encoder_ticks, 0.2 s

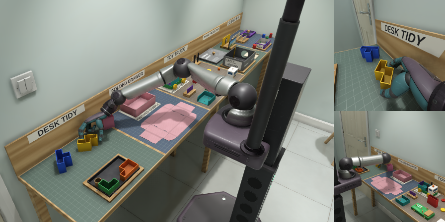R joints 15 92 66 64 -27 26 -22, 632 341 36, -30 50 -81, 76 64 12, 68, tips 15 5 125, 23 89 126, 6 87 126, -10 40 66, -22 39 60. Torso joints 730. Base. Camera -197 967 916, 44 -68 -58, -82 -57 4
2213,3092,2803,2780,1744,2346,1796,68,15,5,125,23,89,126,6,87,126,-10,40,66,-22,39,60,730,0,0,2048

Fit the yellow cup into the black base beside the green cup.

2214,3092,2803,2780,1744,2346,1796,62,15,8,125,23,85,126,6,82,126,-10,40,66,-21,39,59,730,0,0,2048
